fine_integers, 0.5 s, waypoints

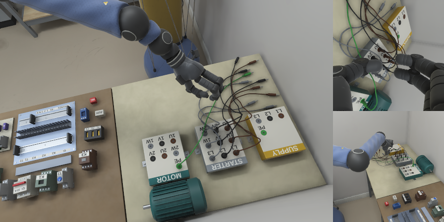R 922 -91 204, 54 48 -69, 52 45 72, 22, tips 0 -23 159, 15 21 160, -15 22 160. Camera 1202 -291 846, -40 4 -92, 31 95 -9
92231,-9072,20447,10876,23946,10263,2213,0,-2295,15874,1517,2141,16027,-1517,2196,15991

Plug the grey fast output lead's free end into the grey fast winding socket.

86935,703,18474,-558,27722,4749,2185,0,-2373,15861,1517,2120,16016,-1517,2173,15979
